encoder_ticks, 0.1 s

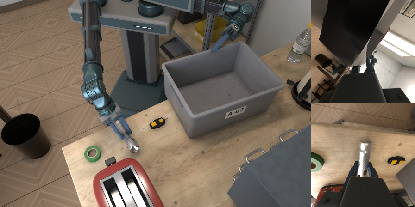R joints -27 189 189 19 -75 158, 770 275 34, 10 40 -91, -73 65 21, 29. L joints 78 29 65 71 -107 30, 349 544 176, 83 -46 -32, 51 38 77, 17. Torso joints 663. Camera 1204 554 869, -58 -19 -79, -28 96 -3
1745,189,189,2264,1200,3846,29,2938,29,65,2853,836,2390,17,663

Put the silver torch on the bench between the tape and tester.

1720,191,191,2160,1196,3896,0,2938,29,65,2852,835,2390,0,663
